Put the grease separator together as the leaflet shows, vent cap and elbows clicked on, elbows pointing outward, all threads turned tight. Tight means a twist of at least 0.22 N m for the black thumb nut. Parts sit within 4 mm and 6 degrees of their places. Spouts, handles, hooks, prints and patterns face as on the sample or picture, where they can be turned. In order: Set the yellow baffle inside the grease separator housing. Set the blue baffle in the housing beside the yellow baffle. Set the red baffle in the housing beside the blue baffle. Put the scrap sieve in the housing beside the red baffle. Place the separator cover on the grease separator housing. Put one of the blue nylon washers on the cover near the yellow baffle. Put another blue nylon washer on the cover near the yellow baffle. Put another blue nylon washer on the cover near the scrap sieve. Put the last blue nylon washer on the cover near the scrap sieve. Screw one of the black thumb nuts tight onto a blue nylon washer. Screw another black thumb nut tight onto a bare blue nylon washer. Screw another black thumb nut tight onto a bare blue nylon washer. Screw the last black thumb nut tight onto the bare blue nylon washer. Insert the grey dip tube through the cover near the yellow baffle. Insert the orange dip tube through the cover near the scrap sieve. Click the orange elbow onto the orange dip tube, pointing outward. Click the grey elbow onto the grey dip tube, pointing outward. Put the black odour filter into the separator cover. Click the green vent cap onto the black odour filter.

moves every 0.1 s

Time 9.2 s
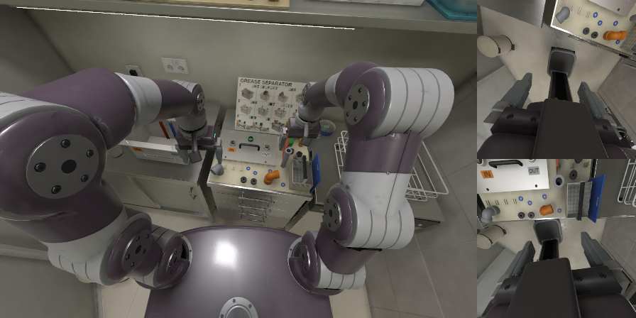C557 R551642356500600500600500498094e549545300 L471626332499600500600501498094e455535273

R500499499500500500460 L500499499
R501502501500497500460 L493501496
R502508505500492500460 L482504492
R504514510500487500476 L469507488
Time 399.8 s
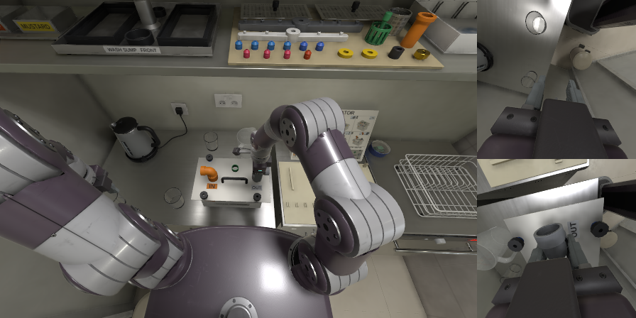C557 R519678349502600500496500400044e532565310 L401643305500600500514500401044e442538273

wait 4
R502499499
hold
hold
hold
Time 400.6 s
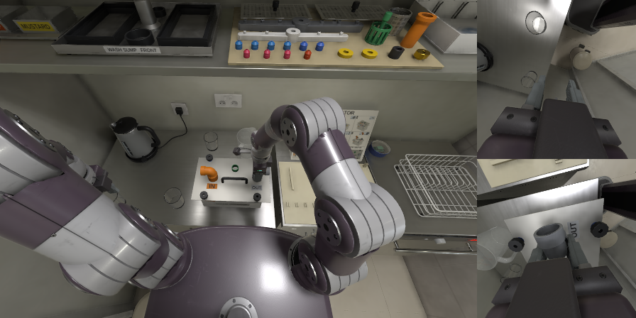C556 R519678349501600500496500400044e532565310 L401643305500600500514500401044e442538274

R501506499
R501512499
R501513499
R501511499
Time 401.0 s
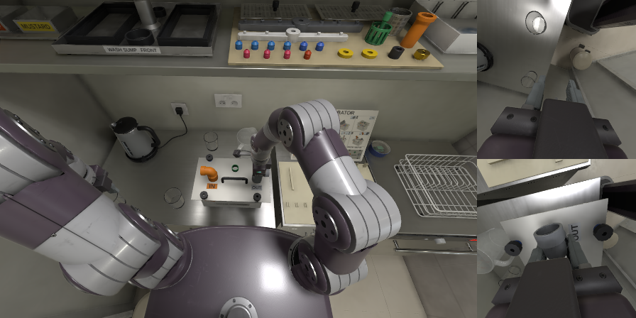C556 R519682349502600500495500400044e531567312 L401643305500600500514500401044e442538274

R501511498
R502514498
R502515498
hold
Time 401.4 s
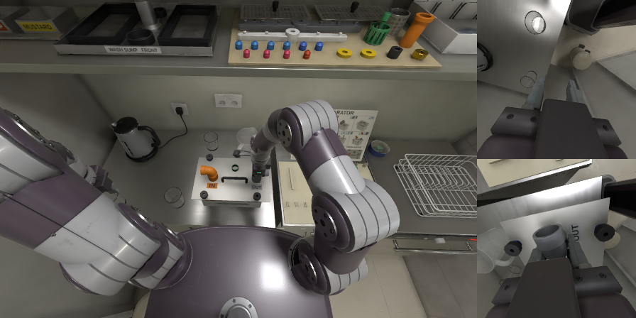C556 R519683350501600501495501400044e531568313 L401643305500600501514501401044e442539275

R502513498
hold
R502510498
R502504498
R502498498
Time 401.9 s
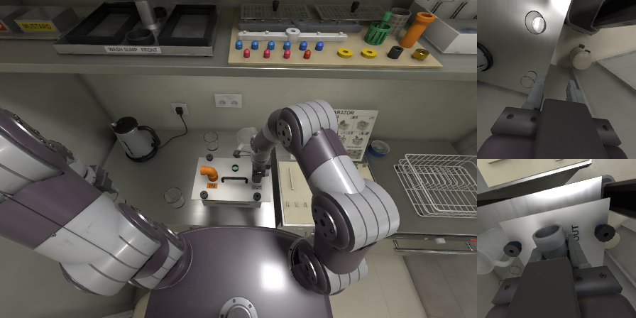C556 R519683349501600501495501400044e531568313 L401643305500600500514500401044e442538274

R502496498
hold
hold
R502496498499499500511
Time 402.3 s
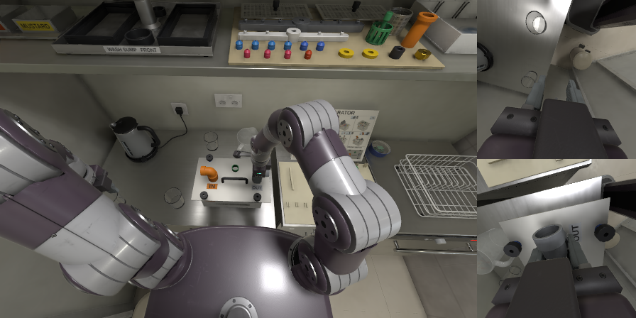C557 R519683348501600501495501400044e531568311 L401643304500600500514500401044e442538273

hold
hold
hold
hold
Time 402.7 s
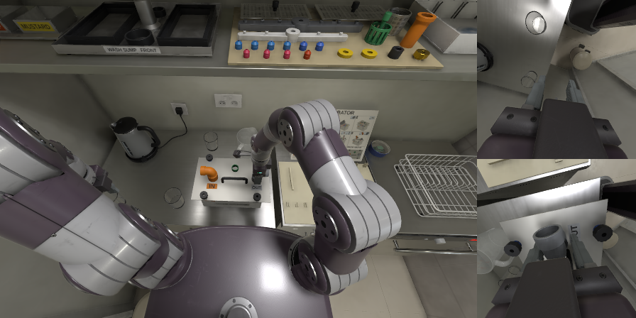C556 R519682348501600500496500400055e531567312 L401643305500600500514500401044e442538274

R500500500
hold
hold
hold
R501490499
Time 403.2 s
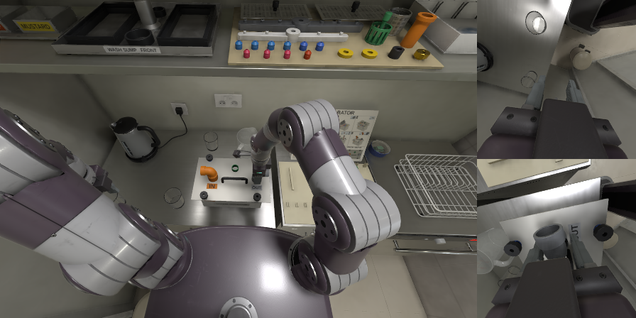C556 R519682349501600500496500400055e531568312 L401643305500600500514500401044e442538274

R501480499
R501474499
R501472499
R503468499
